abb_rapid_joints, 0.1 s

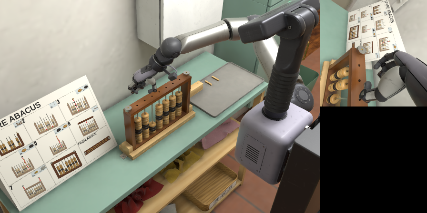R joints 121 24 72 98 -76 -48 23, 492 94 244, 1 0 -100, 64 77 0, 20, tips 13 16 91, 14 62 92, 5 37 62, -8 34 55. Torso joints 719. Base. Camera -277 762 1086, 54 -52 -66, -70 -71 0
MoveAbsJ [121.4,23.9,72.1,97.6,-76.4,-47.8,23.1], vmax, fine, tool0;
g_MoveTo 20.3;
Set_thumb [13.4,16.5,90.6];
Set_index [13.6,62.1,91.8];
Set_middle [5.3,36.6,62.4];
Set_ring [-8.1,34.2,55.5];
Set_torso [719.2];
Set_base [0.0,0.0,0.0];

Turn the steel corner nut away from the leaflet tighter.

MoveAbsJ [116.9,33.5,76.1,98.8,-69.0,-51.6,1.6], vmax, fine, tool0;
g_MoveTo 20.2;
Set_thumb [13.4,16.4,90.6];
Set_index [13.7,62.0,91.8];
Set_middle [5.4,36.6,61.7];
Set_ring [-8.1,34.2,55.6];
Set_base [0.1,0.0,0.0];
